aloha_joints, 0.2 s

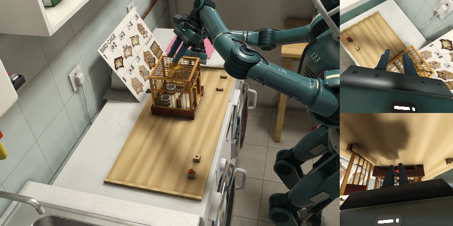R joints 59 26 -38 56 -99 82 100, 626 -170 899, 15 62 -77, -98 1 -19, 12. L joints 112 4 -93 62 -110 103 92, 606 73 1160, 48 42 -77, 66 -75 0, 36. Torso joints 375. Base. Camera 220 1127 1852, 29 -70 -65, -95 -30 -9
[1.960, 0.069, -1.626, 1.082, -1.913, 1.800, 1.610, 0.32, 1.024, 0.449, -0.660, 0.985, -1.727, 1.433, 1.752, 0.11, 0.375, 0.000, 0.000, 0.000]

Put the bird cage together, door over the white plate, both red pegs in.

[1.960, 0.070, -1.626, 1.084, -1.913, 1.800, 1.611, 0.32, 1.023, 0.448, -0.662, 0.989, -1.730, 1.429, 1.754, 0.07, 0.375, 0.000, 0.000, 0.000]
